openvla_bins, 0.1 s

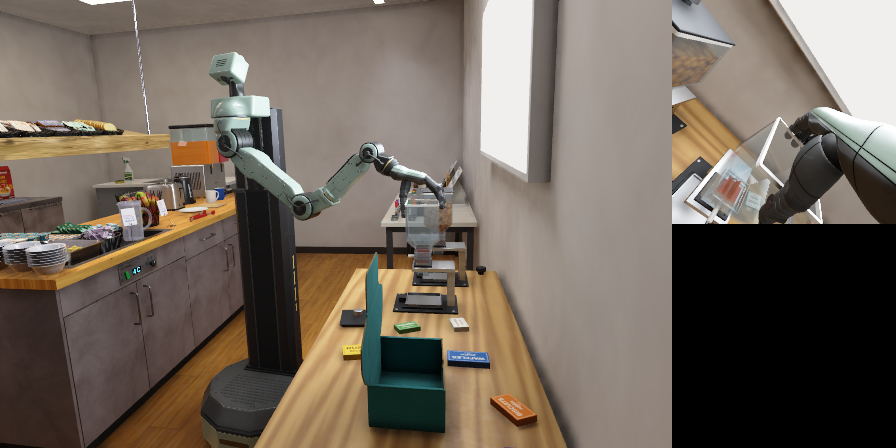R 292 -51 1584, 21 97 -11, 95 -22 -21, 109, tips 17 -8 148, 26 123 148, 4 118 150, -17 119 146. Base. Camera 607, -4 -98 -19

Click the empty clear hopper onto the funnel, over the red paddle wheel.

128 128 128 128 128 128 209 128 128 128 128 128 128 128 128 128 128 128 128 128 128 128
